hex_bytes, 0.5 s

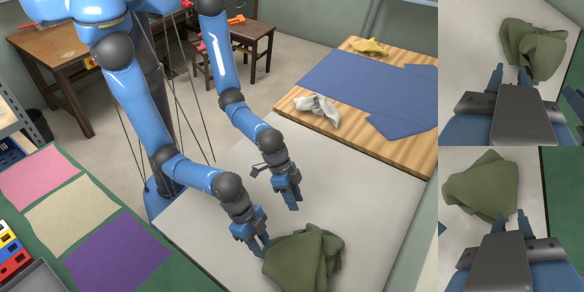R 96 768 343, 42 85 -33, -62 0 -79, 30. L 214 769 488, 39 83 -39, -49 -18 -85, 34. Base. Camera 1047, -2 72 69, 100 3 0

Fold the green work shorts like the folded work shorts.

6F98029AE800800800AEF6F97AB99F800800800A25800800800
